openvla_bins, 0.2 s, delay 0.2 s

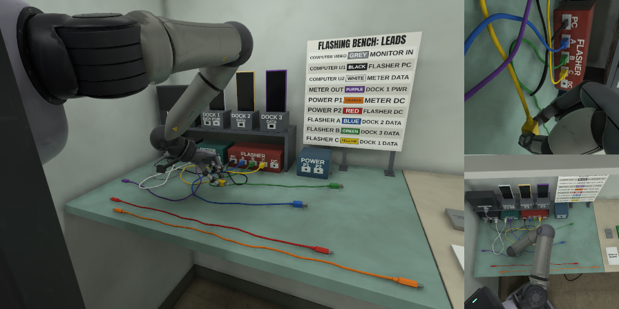R -37 76 756, 59 81 -7, 51 -30 81, 4, tips 14 28 104, 13 51 106, 5 38 53, -9 36 47. Base. Camera 362, -5 -94 -33

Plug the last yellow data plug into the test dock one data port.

121 114 137 126 103 118 1 128 128 128 128 128 128 128 128 128 128 128 128 128 128 128
